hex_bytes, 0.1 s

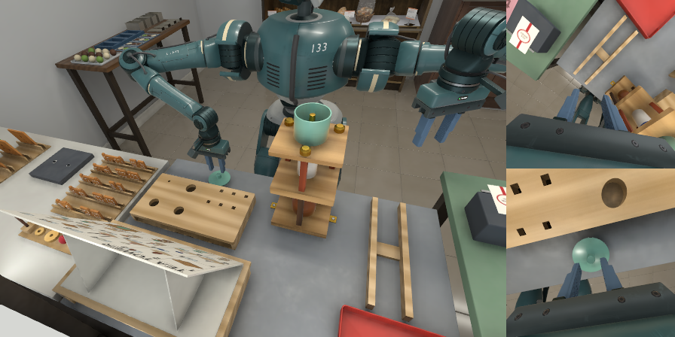R -179 634 673, 0 100 0, -94 0 34, 36. L 352 363 442, 0 100 0, -98 0 -18, 41. Base. Camera 1418, -5 69 72, 100 7 0

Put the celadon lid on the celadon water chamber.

7FC80280B800800800ACE8008008008008008009FC800800800
